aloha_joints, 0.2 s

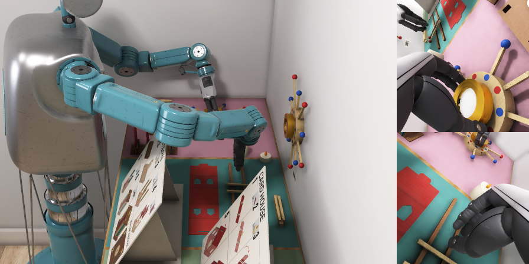R joints 95 55 -106 83 118 -53 -54, 517 -287 72, -9 -9 -99, 34 93 -12, 12, tips 15 33 124, 21 60 125, 4 60 125. L joints 53 16 -32 72 66 -82 -79, 568 99 43, 25 -4 -97, 17 98 0, 63, tips 15 -7 124, 21 -85 125, 4 -84 125. Torso joints 286. Base. Camera -51 -1600 1067, 27 81 -52, 95 -31 1
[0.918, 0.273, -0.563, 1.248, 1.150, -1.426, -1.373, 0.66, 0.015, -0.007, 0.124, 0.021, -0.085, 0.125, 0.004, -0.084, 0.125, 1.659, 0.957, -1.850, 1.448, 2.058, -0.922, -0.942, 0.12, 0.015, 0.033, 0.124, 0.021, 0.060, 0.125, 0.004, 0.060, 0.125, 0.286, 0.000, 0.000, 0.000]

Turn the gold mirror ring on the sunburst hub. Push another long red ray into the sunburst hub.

[0.915, 0.273, -0.564, 1.246, 1.150, -1.424, -1.379, 0.50, 0.016, -0.029, 0.123, 0.020, -0.070, 0.124, 0.004, -0.076, 0.124, 1.609, 0.951, -1.832, 1.367, 2.091, -0.979, -1.067, 0.12, 0.015, 0.033, 0.125, 0.021, 0.060, 0.125, 0.004, 0.060, 0.126, 0.286, 0.000, 0.000, 0.000]
